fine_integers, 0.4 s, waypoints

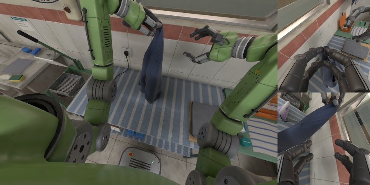R 549 -84 1377, 58 69 -43, 65 -7 76, 53, tips 18 -34 147, 18 34 147, -18 35 147, -18 -34 146. L 578 82 1416, 53 -65 -54, -84 -51 -20, 0, tips 18 7 148, 18 -7 148, -18 -4 147, -18 5 147. Base. Camera 103 20 1630, 53 15 -83, 27 -96 0
54858,-8413,137681,15521,20937,16353,5293,1832,-3447,14662,1842,3446,14704,-1842,3476,14669,-1842,-3434,14641,57751,8191,141565,21274,-13481,13020,0,1840,747,14772,1842,-724,14819,-1842,-432,14744,-1842,470,14727,0,0,0

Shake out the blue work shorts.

52027,-13370,138840,15525,20966,16335,5296,1820,-3498,14664,1842,3484,14674,-1842,3529,14663,-1842,-3449,14635,57708,8162,141626,21267,-13474,13031,0,1842,-2673,12519,1842,3872,11237,-1842,3888,11288,-1842,-3841,11280,17,11,1
